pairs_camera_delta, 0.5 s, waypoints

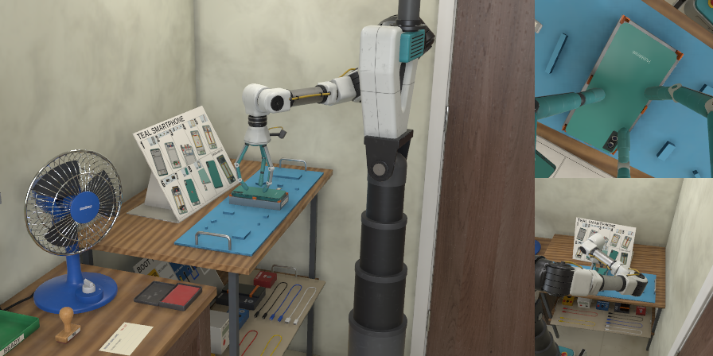R -32 26 2234, -1 95 32, -32 30 -90, 53, tips 0 -32 200, 29 17 199, -29 17 199. Base. Camera 809, 1 -95 -32

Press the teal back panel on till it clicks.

position x=+5 y=+3 z=+10 grip=-19 thumb thumb_x=+0 thumb_y=+7 thumb_z=-1 index index_x=-8 index_y=-5 index_z=-1 middle middle_x=+8 middle_y=-5 middle_z=-1 | base forward=+0 left=+0 turn_left=+0.0
